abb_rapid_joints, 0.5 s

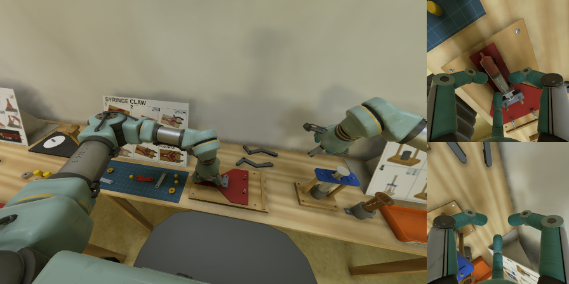R joints 90 58 -87 113 -143 99 -105, 549 -324 170, 43 -9 -90, 57 -75 35, 40, tips 0 -28 133, 24 14 132, -24 14 132. L joints 80 29 -95 120 -142 104 61, 421 88 47, 12 0 -99, 99 2 12, 40, tips 0 29 132, 24 -14 133, -24 -14 133. Torso joints 346. Base. Camera 106 13 581, 70 12 -71, 17 -98 0
T_ROB_R: MoveAbsJ [90.1,58.5,-87.0,113.3,-143.3,98.7,-104.6], vmax, fine, tool0;
T_ROB_R: g_MoveTo 39.8;
T_ROB_R: Set_thumb [0.0,-28.3,132.9];
T_ROB_R: Set_index [24.0,13.8,132.5];
T_ROB_R: Set_middle [-24.2,13.7,132.2];
T_ROB_L: MoveAbsJ [80.5,28.8,-95.1,120.0,-141.6,103.9,61.3], vmax, fine, tool0;
T_ROB_L: g_MoveTo 39.8;
T_ROB_L: Set_thumb [0.0,28.6,132.1];
T_ROB_L: Set_index [23.6,-14.0,132.9];
T_ROB_L: Set_middle [-23.8,-14.1,133.1];
Set_torso [346.0];
Set_base [0.0,0.0,0.0];

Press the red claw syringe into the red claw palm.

T_ROB_R: g_MoveTo 40.1;
T_ROB_R: Set_thumb [0.0,-28.6,132.7];
T_ROB_R: Set_index [24.4,14.2,132.3];
T_ROB_R: Set_middle [-24.5,13.8,132.3];
T_ROB_L: MoveAbsJ [80.6,28.3,-93.5,114.0,-134.0,104.1,55.3], vmax, fine, tool0;
T_ROB_L: Set_thumb [0.0,28.5,132.1];
T_ROB_L: Set_index [23.6,-14.4,133.0];
T_ROB_L: Set_middle [-24.4,-14.7,133.2];
